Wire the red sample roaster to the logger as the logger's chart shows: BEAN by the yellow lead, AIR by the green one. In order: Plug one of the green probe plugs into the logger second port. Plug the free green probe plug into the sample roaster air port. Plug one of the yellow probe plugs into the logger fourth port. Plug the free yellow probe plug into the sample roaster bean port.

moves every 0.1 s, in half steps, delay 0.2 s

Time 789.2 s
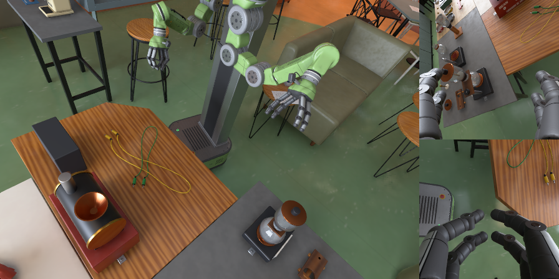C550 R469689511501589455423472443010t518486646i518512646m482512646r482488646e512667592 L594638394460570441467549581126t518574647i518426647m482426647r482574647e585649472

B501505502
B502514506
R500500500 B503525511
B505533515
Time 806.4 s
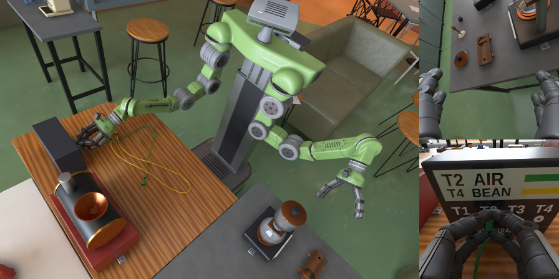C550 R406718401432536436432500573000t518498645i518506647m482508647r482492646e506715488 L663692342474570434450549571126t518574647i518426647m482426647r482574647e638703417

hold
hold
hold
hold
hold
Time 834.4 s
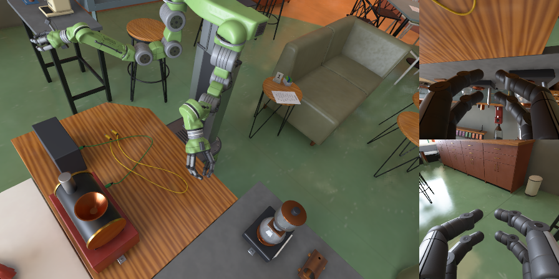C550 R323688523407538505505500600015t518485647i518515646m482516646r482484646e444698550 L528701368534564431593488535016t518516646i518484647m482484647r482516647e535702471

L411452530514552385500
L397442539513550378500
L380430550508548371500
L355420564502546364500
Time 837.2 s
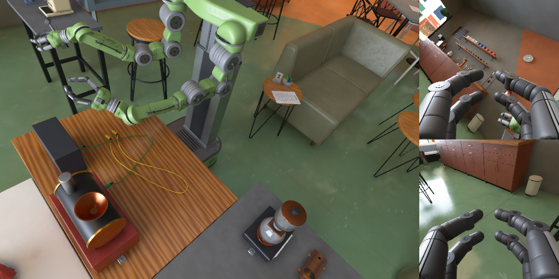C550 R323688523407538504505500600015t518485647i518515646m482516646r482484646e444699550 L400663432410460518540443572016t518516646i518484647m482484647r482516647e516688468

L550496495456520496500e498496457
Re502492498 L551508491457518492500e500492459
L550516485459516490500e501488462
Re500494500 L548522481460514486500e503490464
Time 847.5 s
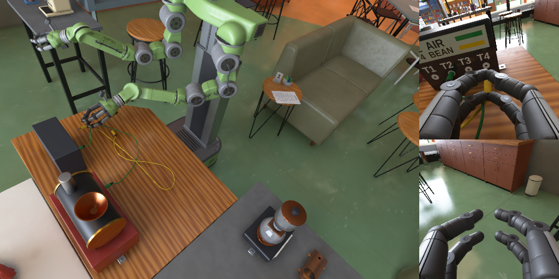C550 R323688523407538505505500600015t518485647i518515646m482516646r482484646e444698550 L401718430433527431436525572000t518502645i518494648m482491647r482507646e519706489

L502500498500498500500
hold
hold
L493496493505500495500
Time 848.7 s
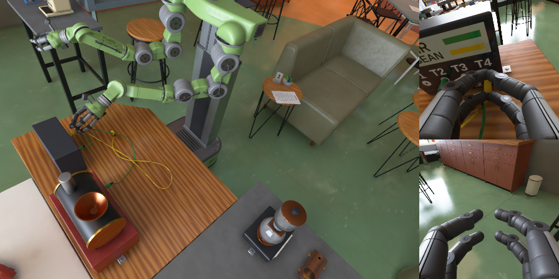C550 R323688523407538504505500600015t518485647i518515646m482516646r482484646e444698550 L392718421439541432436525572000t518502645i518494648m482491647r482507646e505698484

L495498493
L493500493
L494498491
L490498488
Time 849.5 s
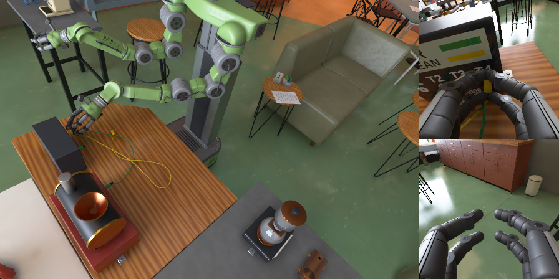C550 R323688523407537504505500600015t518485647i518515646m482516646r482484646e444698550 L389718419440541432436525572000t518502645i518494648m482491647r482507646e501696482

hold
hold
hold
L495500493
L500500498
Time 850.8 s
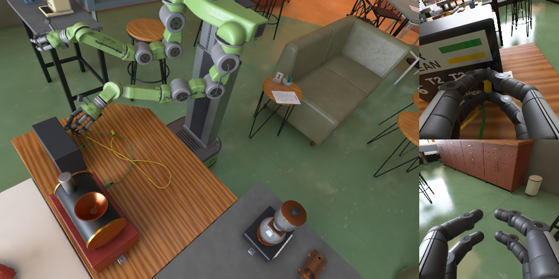C550 R323688523407538505505500600015t518485647i518515646m482516646r482484646e444698550 L389718418439541432436525572000t518502646i518494648m482491647r482507646e501697482

Lt500511501i500490499m500493500r500509500
Lm500492501r500511501
Lm500493501r500507501
Lt500502500m500498500r500502500
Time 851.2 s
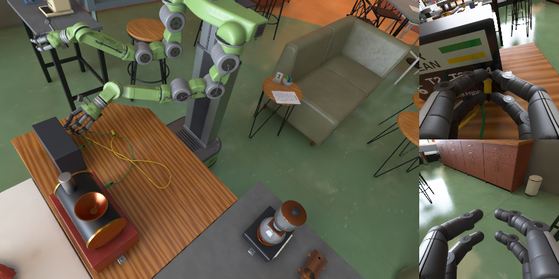C550 R323688523407538505505500600015t518485647i518515646m482516646r482484646e444698550 L389718419439541432436525572011t518514646i518487646m482486646r482514646e502697482

Lr500499500
Lm500501500
Lm500501500
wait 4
L504498499
hold
hold
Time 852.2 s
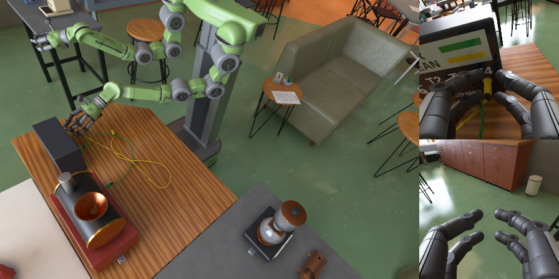C550 R323688523407538504505500600015t518485647i518515646m482516646r482484646e444698550 L389718418439541432436525572015t518516646i518485647m482484647r482515646e502697482

hold
L511486508500504500500t500502500i500497500m500498500r500503500
L520476514500508500500
L528474515504520501500r500502500
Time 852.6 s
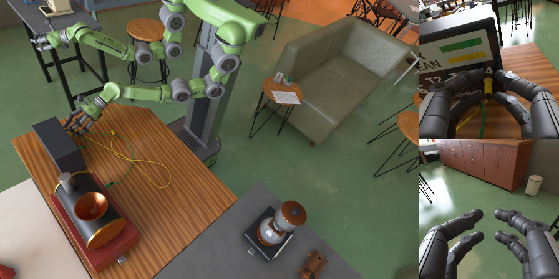C550 R323688523407538505505500600015t518485647i518515646m482516646r482484646e444698550 L390717419438541433437525573016t518516646i518484646m482484647r482516646e503697482

L532480512506532499500
L537486511508538500500
L537490509508540500500
L537494507508540500500
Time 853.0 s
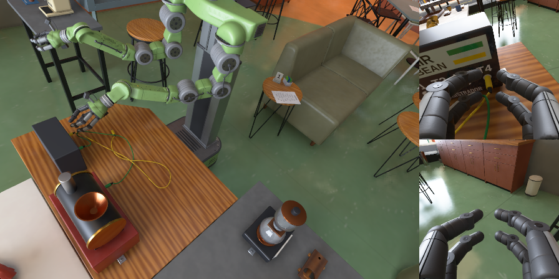C550 R323688523407538504505500600015t518485647i518515646m482516646r482484646e444698550 L395713422427543447452522585020t518518646i518482647m482482647r482518646e513697482

L537496507506540499500
L537498507506540499500
L537498507507542497500
L535498507509542498500
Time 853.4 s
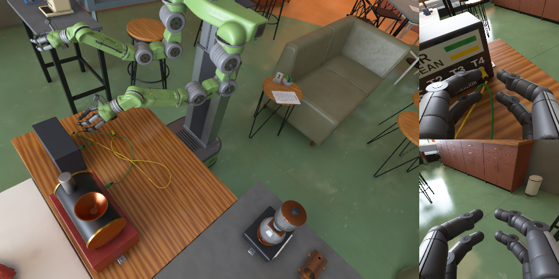C550 R323688523407538504505500600015t518485647i518515646m482516646r482484646e444698550 L403713425416546472478518596020t518518646i518482647m482482647r482518646e522697480

L535498507507542497500
L535500507507542495500
L535500507507542495500
L535502507505540495500
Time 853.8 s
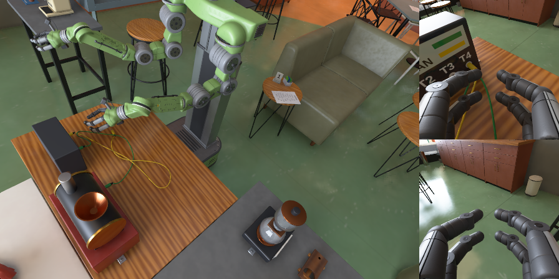C550 R323688523407538504505500600015t518485647i518515646m482516646r482484646e444698550 L410713427413549500507514599020t518518646i518482647m482482647r482518646e523696475

L535502507505540495500
L535502507505540493500
L535502507505542493500
L535506507503542493500
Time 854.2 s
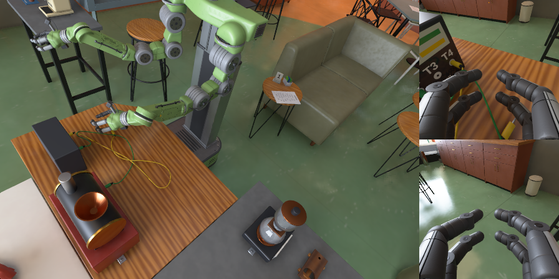C550 R323688523407538504505500600015t518485647i518515646m482516646r482484646e444698550 L417713429418551526535510593020t518518646i518482647m482482647r482518646e521693468

L533506506503540493500
L531510506503540493500
L529514508502540492500
Re498498500 L521520506502540492500e460482452
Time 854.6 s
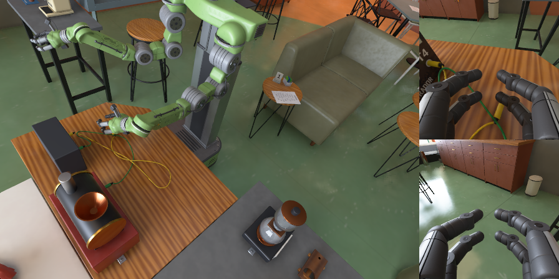C550 R323688523407538504505500600015t518485647i518515646m482516646r482484646e444698550 L423715431430554547558506581020t518518646i518482647m482482647r482518646e518689461

L512526502502538492500
L506524501502532492500
L502516502499524494500
L502508502498514498500
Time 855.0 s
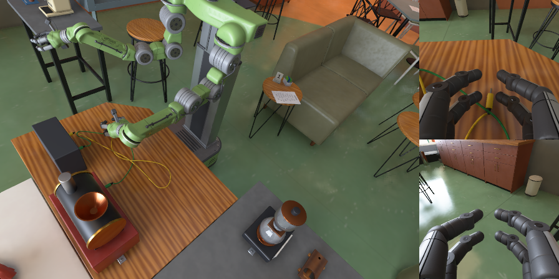C550 R323688523407538505505500600015t518485647i518515646m482516646r482484646e444697550 L427720432450556566580501560020t518518646i518482647m482482647r482518646e509683449

L502502502
hold
hold
hold
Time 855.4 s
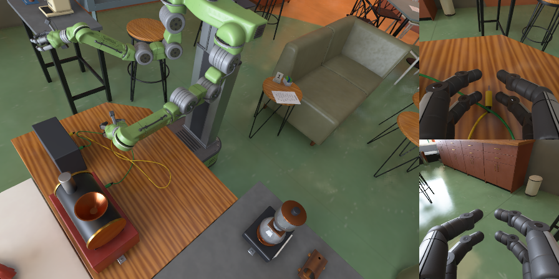C550 R323688523407538504505500600015t518485647i518515646m482516646r482484646e444697550 L427722432455557569584500554020t518518646i518482647m482482647r482518646e506681447

hold
L502500502
L502500502
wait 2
Re502490498 L497512507
L491524515
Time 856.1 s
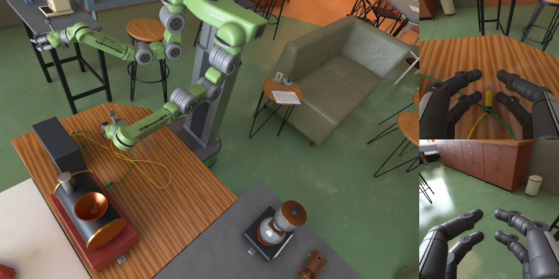C550 R323688523407538505505500600015t518485647i518515646m482516646r482484646e444697550 L427722432455557568584500555020t518518646i518482647m482482647r482518646e506681447

L493528515
L498528508
L499520504
L502512502
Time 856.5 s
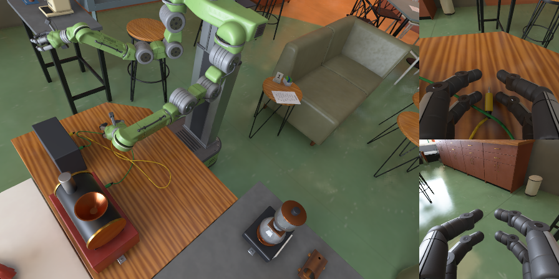C550 R323688523407538505505500600015t518485647i518515646m482516646r482484646e445696550 L426727434455557569584500555020t518518646i518482647m482482647r482518646e506684448

L502504500
hold
hold
Lt500498500i500503500m500503500r500498500
Lt500496500i500505500m500505500r500495500
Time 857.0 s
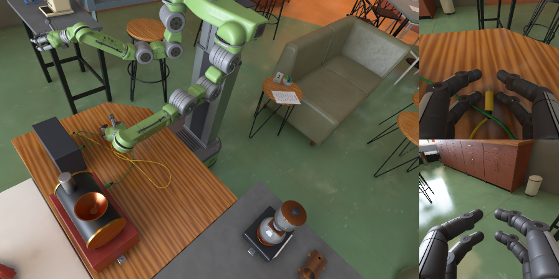C550 R323688523407538505505500600015t518485647i518515646m482516646r482484646e445696550 L425729434455557569584500555020t518518646i518482647m482482647r482518646e505684448

Lt500496500
Lt500496500i500505500m500505500r500495500
Lt500496500i500505500m500505500r500495500
Lt500496500i500505500m500505500r500495500
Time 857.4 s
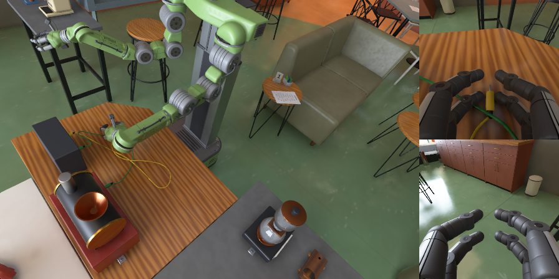C550 R323688523407538505505500600015t518485647i518515646m482516646r482484646e445696550 L425729434455557568584500555012t518514646i518486647m482486647r482515647e505684448

Lt500496500i500505500m500501500r500499500
Lt500496500i500505500m500500499
Lt500496500i500505500
Lt500496500i500505500r500499499
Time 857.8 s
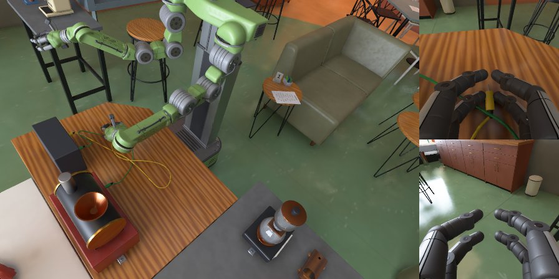C550 R323688523407538505505500600015t518485647i518515646m482516646r482484646e445696550 L425729434455557568584500555001t518509646i518492647m482488647r482514647e505684448

Lt500495500i500506500
Lt500494500i500506499
Lt500493499
Lt500487494i500520490m500516494r500483494
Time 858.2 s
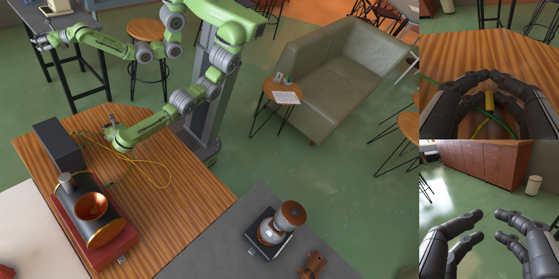C550 R323688523407538505505500600015t518485647i518515646m482516646r482484646e445696550 L425729434455557568584500555000t518506648i518494649m482487647r482514647e505684448

Lt500474483i500539473m500536479r500464479
Lt500462469i500553450m500549460r500450460
L502500502t500460466i500555443m500551454r500448454
L500500508500496500500t500462467m500550454
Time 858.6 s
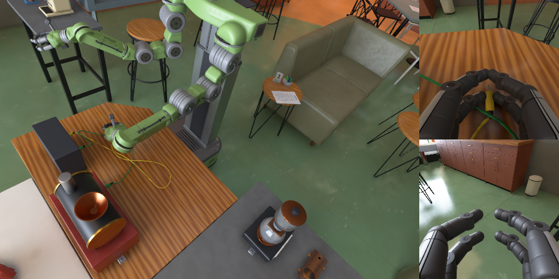C550 R323688523407538505505500600015t518485647i518515646m482516646r482484646e445696550 L425729434455557568584500555000t518503647i518494648m482490646r482512646e505684448

L497500518500492498500e510522520
L494498529500486498500
L491498539502484500500t500463469
L491498539502484500500
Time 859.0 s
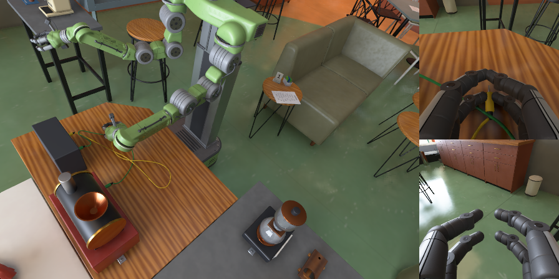C550 R323688523407538505505500600015t518485647i518515646m482516646r482484646e444697550 L425729436453558566581500558000t518501645i518493649m482491645r482511646e508688452

L492500533500486500500
L492500529500486500500
L493502525500488502500
L494502519502492502500
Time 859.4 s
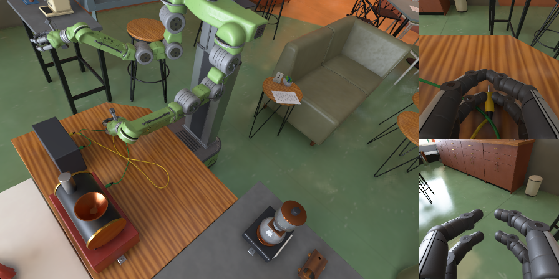C550 R323688523407538505505500600015t518485647i518515646m482516646r482484646e444697550 L422729443446558561574499567000t518501645i518493649m482491645r482511646e512693460

L497502514502496500500t500464469i500555444m500549455r500450455
Lt500474480i500546462m500540470r500458470
Lt500496494i500517487m500516491r500483491
L502502502500500500500t500514500i500491497m500495500r500504500
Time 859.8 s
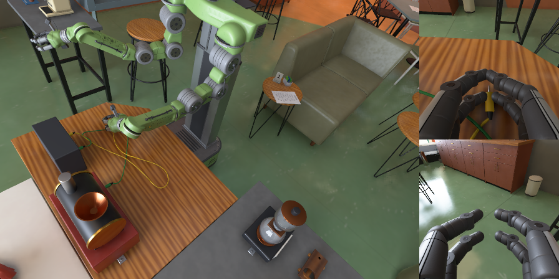C550 R323688523407538505505500600015t518485647i518515646m482516646r482484646e444697550 L421729446442557558570499571000t518501645i518493648m482491645r482511646e514695463

Lt500515501i500486500m500492501r500507501
Lm500491501r500507501
Li500492501m500493501r500506501
Lt500501500i500498500m500494501r500505501
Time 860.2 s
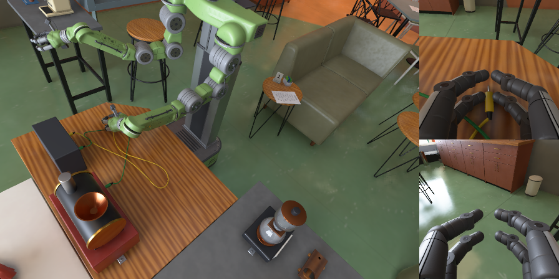C550 R323688523407538505505500600015t518485647i518515646m482516646r482484646e444697550 L421729447442557558570499571014t518516646i518486646m482486646r482515646e514695463

Lm500495501r500504501
hold
Lt500499501i500501500
Lm500498502
Lt500499500r500502501
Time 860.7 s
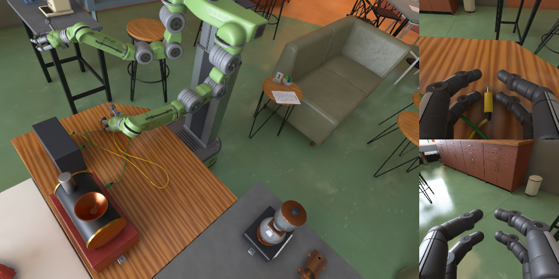C550 R323688523407538505505500600015t518485647i518515646m482516646r482484646e444697550 L421729447442557558570499571020t518518647i518482647m482481646r482519646e514695463

L502500498502500502500
L512498490510498512500m500499501r500500501
L522496480520498522500r500499500
L527498475527496530500r500498499
L527502477527496530500m500502499r500498499
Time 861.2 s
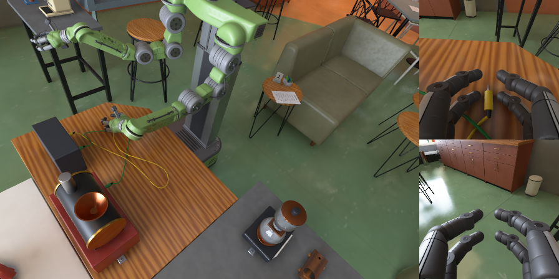C550 R323688523407538504505500600015t518485647i518515646m482516646r482484646e444697550 L423729445437549561570500572019t518517646i518483647m482480648r482520648e516696462

L519508485517498519500
L512508492507500507500m500502499r500499500
hold
hold
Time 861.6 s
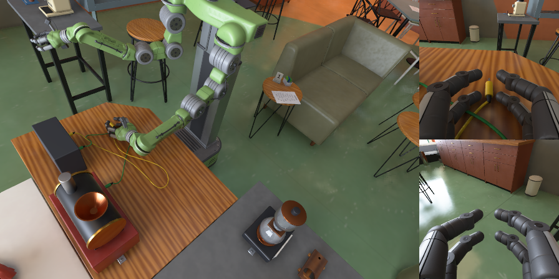C550 R323688523407538505505500600015t518485647i518515646m482516646r482484646e444697550 L426729441430531565568500573019t518517646i518483647m482482647r482518647e519700460

hold
Lt500496500i500505500m500506500r500495500
hold
Lt500496500i500505500m500506500r500494500
